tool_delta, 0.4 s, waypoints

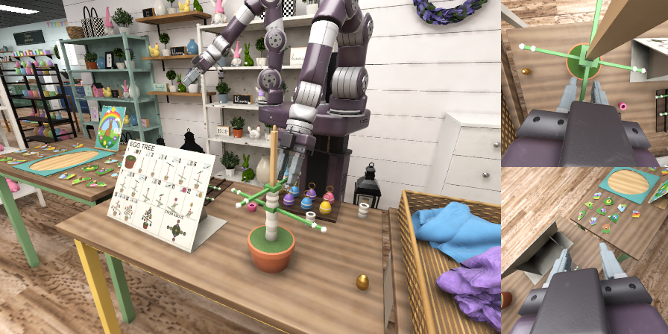R -284 45 1152, -71 66 -24, -33 0 94, 56. L 91 271 609, -26 93 -28, -74 0 67, 30. Base. Camera 1269, 0 36 93, 100 1 0

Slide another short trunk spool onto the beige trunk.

R500500500 L494494454498495505500 B500500500
